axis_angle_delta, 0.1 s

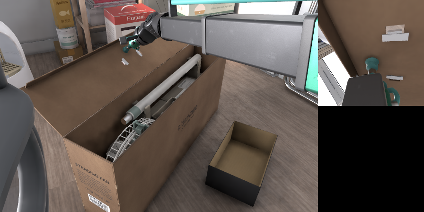R 754 750 446, 17 75 -64, -10 -63 -77, 40. Camera -74 332 839, 77 26 -59, 32 -95 0

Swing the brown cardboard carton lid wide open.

position: 0.0 -0.1 0.0; rotation: -0.22 0.94 -0.27 0.2
